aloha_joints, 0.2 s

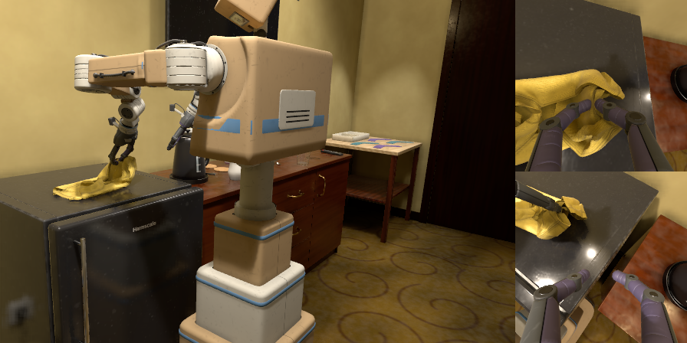R joints 103 25 -112 107 -48 -17 -136, 478 -104 976, 44 30 -85, 56 -83 0, 33, tips 0 -25 146, 0 24 146. L joints 86 14 -98 82 -55 -28 -112, 545 74 933, 53 -20 -83, 4 -97 26, 2, tips 0 -2 144, 0 -20 145. Torso joints 541. Base. Camera -649 954 1232, 55 -81 -22, -82 -57 5
[1.506, 0.240, -1.713, 1.431, -0.957, -0.480, -1.955, 0.02, 0.000, -0.002, 0.144, 0.000, -0.020, 0.145, 1.806, 0.435, -1.960, 1.862, -0.836, -0.293, -2.373, 0.26, 0.000, -0.025, 0.146, 0.000, 0.024, 0.146, 0.541, 0.000, 0.000, 0.000]

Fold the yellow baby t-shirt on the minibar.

[1.503, 0.348, -1.694, 1.522, -0.905, -0.458, -1.980, 0.00, 0.000, -0.012, 0.138, 0.000, -0.003, 0.139, 1.806, 0.434, -1.960, 1.862, -0.836, -0.293, -2.372, 0.26, 0.000, -0.025, 0.146, 0.000, 0.024, 0.146, 0.541, 0.000, 0.000, 0.000]
